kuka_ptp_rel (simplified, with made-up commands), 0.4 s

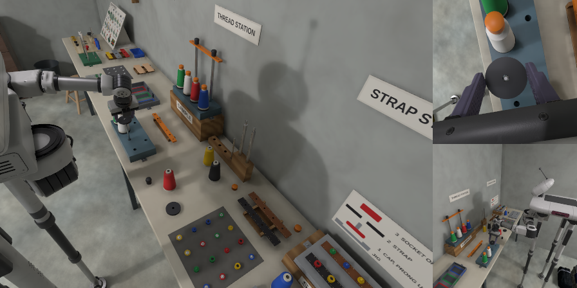R joints -108 104 89 126 102 90 -109, 518 364 171, 1 43 -90, 100 0 1, 56. Torso joints 663. Base. Camera 345 -571 830, 45 60 -67, 84 -54 8

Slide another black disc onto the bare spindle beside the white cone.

PTP_REL {A1 1.80, A2 -4.63, A3 9.12, A4 0.55, A5 8.97, A6 -3.38, A7 -3.81}
GRIP(46.5)
